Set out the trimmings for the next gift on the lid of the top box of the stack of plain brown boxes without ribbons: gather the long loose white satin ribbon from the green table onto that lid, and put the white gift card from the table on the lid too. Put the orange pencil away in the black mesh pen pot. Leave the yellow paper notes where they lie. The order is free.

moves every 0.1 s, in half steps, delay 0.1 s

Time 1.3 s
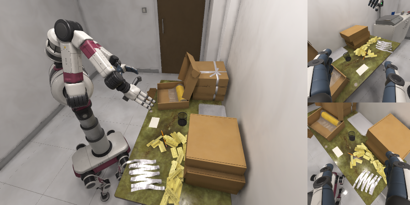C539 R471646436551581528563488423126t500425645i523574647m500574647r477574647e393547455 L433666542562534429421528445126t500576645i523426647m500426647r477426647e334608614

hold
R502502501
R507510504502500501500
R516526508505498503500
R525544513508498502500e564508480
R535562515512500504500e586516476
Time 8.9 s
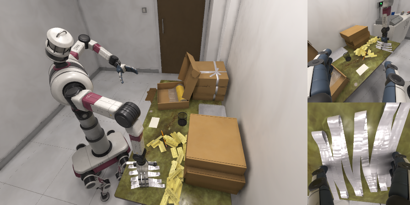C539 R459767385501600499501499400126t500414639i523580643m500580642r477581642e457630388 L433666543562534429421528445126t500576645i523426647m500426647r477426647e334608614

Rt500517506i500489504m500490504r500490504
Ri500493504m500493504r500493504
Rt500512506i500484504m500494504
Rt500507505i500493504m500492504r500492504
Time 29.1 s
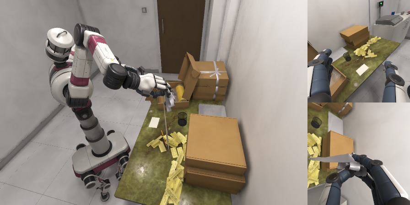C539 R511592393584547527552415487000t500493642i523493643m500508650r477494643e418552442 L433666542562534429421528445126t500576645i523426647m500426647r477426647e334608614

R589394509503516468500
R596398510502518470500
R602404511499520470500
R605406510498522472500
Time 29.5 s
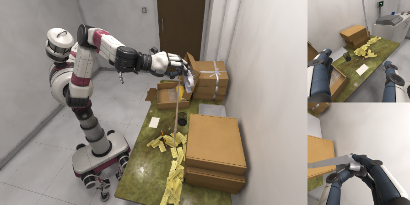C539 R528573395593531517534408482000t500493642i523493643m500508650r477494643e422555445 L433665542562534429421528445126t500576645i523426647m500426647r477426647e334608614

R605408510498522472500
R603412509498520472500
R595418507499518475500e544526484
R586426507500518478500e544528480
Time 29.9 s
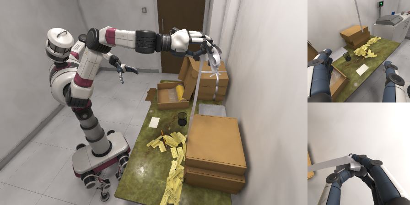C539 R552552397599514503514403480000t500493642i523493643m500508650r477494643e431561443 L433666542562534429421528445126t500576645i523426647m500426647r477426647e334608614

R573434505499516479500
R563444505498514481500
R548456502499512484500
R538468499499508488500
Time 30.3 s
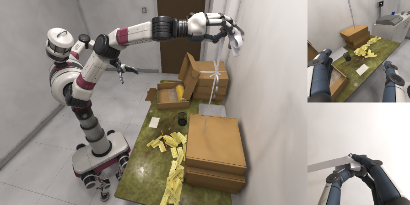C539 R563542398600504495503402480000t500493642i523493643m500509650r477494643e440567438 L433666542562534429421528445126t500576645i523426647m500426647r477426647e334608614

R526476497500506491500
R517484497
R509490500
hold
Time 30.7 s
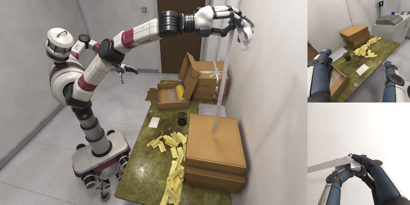C539 R567539398600500492499402480000t500493642i523493643m500509650r477494643e444570435 L433666542562534429421528445126t500576645i523426647m500426647r477426647e334608614

hold
hold
hold
hold
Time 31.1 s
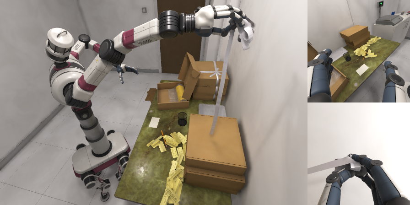C539 R567539398600500492499402480000t500493642i523493643m500509650r477494643e444570435 L433666542562534429421528445126t500576645i523426647m500426647r477426647e334608614

hold
hold
hold
hold
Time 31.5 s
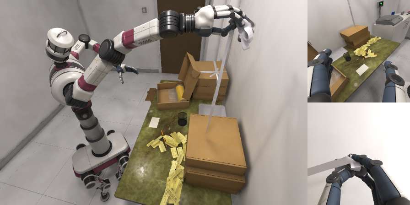C539 R567539398600500492499402480000t500493642i523493643m500509650r477494643e444570435 L433666542562534429421528445126t500576645i523426647m500426647r477426647e334608614

hold
hold
hold
hold
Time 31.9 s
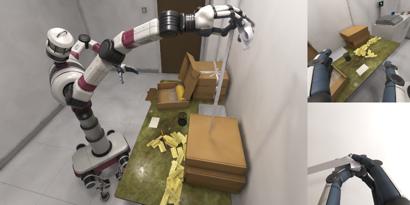C539 R567539398600500492499402480000t500493642i523493643m500509650r477494643e444570435 L433666542562534429421528445126t500576645i523426647m500426647r477426647e334608614

hold
hold
hold
hold
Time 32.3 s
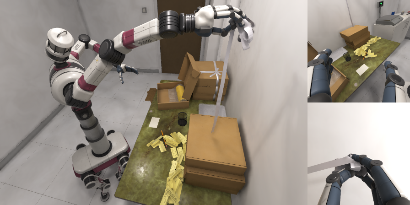C539 R567539398600500492499402480000t500493642i523493643m500509650r477494643e444570435 L433666542562534429421528445126t500576645i523426647m500426647r477426647e334608614

hold
hold
hold
hold
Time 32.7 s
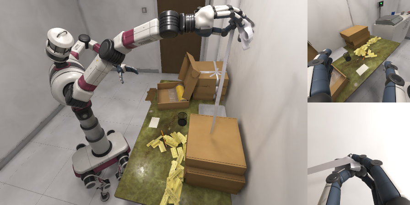C539 R567539398600500492499402480000t500493642i523493643m500509650r477494643e444570435 L433666542562534429421528445126t500576645i523426647m500426647r477426647e334608614

hold
hold
hold
hold
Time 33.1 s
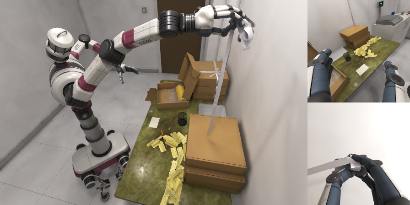C539 R567539398600500492499402480000t500493642i523493643m500509650r477494643e444570435 L433666542562534429421528445126t500576645i523426647m500426647r477426647e334608614

hold
hold
hold
hold
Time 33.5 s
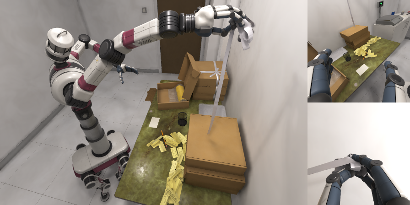C539 R567539398600500492499402480000t500493642i523493643m500509650r477494643e444570435 L433666542562534429421528445126t500576645i523426647m500426647r477426647e334608614

hold
hold
hold
hold
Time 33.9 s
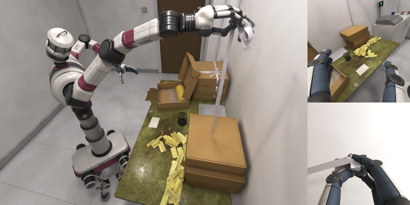C539 R567539398600500492499402480000t500493642i523493643m500509650r477494643e444570435 L433666542562534429421528445126t500576645i523426647m500426647r477426647e334608614

hold
hold
hold
hold
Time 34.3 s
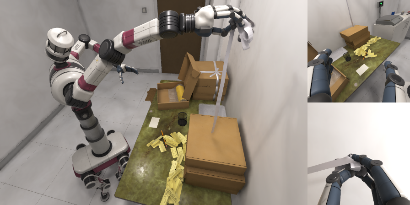C539 R567539398600500492499402480000t500493642i523493643m500509650r477494643e444570435 L433666542562534429421528445126t500576645i523426647m500426647r477426647e334608614

hold
hold
hold
R500510500499502502500
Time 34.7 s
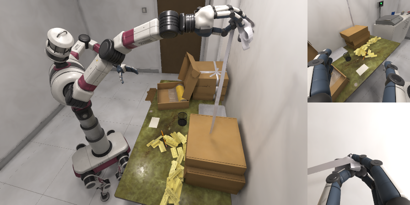C539 R567539398600500492499402480000t500493642i523493643m500509650r477494643e444570435 L433666542562534429421528445126t500576645i523426647m500426647r477426647e334608614

R502522501500502504500
R504542500501500512500
R507562499502502519500
R507584499504502524500
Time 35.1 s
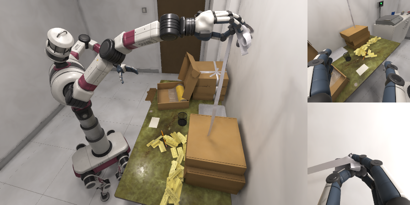C539 R568549398599510491508402479000t500493642i523493643m500509650r477494643e444571437 L433666542562534429421528445126t500576645i523426647m500426647r477426647e334608614

R509598500502502528500
R509606500503502530500
R510608498503504530500
R510610498503504530500
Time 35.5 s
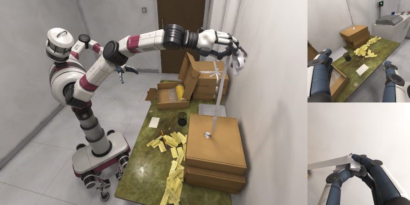C539 R570569398595528489525406477000t500493642i523493643m500509650r477494643e447576440 L433666542562534429421528445126t500576645i523426647m500426647r477426647e334608614

R509610500502502532500
R509610500503502530500
R507610499504502529500
R507610499503502526500
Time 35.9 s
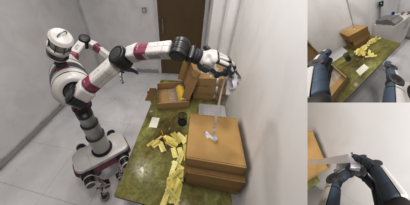C539 R572596398586550488547415475000t500493642i523493643m500509650r477494643e453583441 L433666542562534429421528445126t500576645i523426647m500426647r477426647e334608614

R507610499502502523500
R506610501503502521500
R504610500502500519500
R503610499501500516500
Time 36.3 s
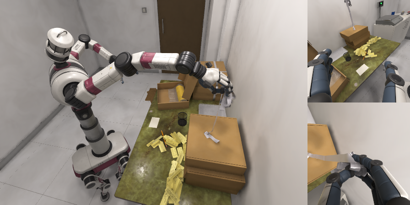C539 R573620398577562488558423474000t500493642i523493643m500509650r477494643e457592441 L433666542562534429421528445126t500576645i523426647m500426647r477426647e334608614

R501612498502500514500
R502612501503500513500
R502610501503500513500
R500610500501500512500
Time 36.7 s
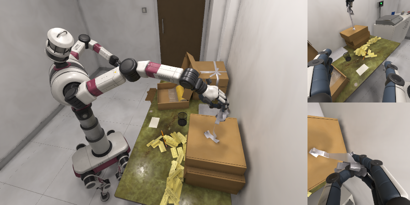C539 R573644398571569489565429472000t500493642i523493643m500509650r477494643e461602442 L433666542562534429421528445126t500576645i523426647m500426647r477426647e334608614

R500612500501500512500
R502610501501500512500
R503608499503498513500
R501602498502498510500
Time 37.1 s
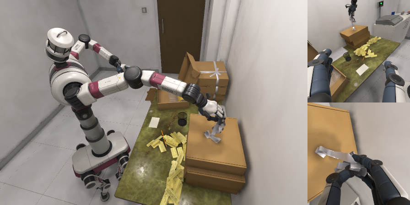C539 R573664398566575490570434472000t500493642i523493643m500509650r477494643e464613439 L433666542562534429421528445126t500576645i523426647m500426647r477426647e334608614

R500594500501500507500
R499582502
R499572502
R500564500
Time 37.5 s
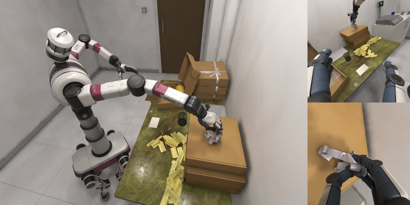C539 R573682398563577490572437472000t500493642i523493643m500509650r477494643e465623438 L433666542562534429421528445126t500576645i523426647m500426647r477426647e334608614

R501558498
R501544498
R500528500
R499514502
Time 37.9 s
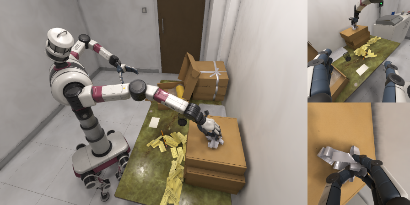C539 R573692398563577490572437472000t500493642i523493643m500509650r477494643e466629436 L433666542562534429421528445126t500576645i523426647m500426647r477426647e334608614

hold
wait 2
Rt500505498i500503501m500487494r500503502
Rt500493501i500517503m500501497r500517504
Rt500480503i500531504m500515498r500530504
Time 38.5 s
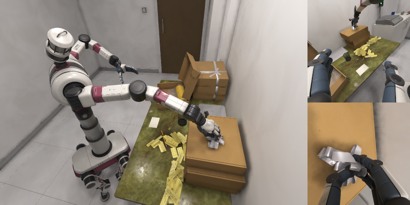C539 R573693398563577490572437472000t500492642i523497644m500509649r477499645e466630436 L433666542562534429421528445126t500576645i523426647m500426647r477426647e334608614

Rt500475503i500533502m500521498r500532502
Rm500519499
Rm500511499
hold
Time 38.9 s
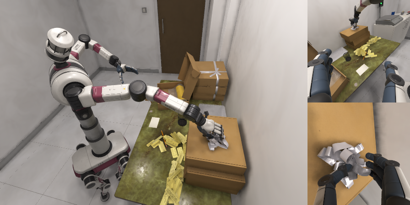C539 R573693398563577490572437472041t500470645i523528647m500528647r477529647e466630436 L433666542562534429421528445126t500576645i523426647m500426647r477426647e334608614

hold
hold
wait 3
R498490499t500492500i500508500m500508500r500508500
R496478500t500491500i500510500m500510500r500509500
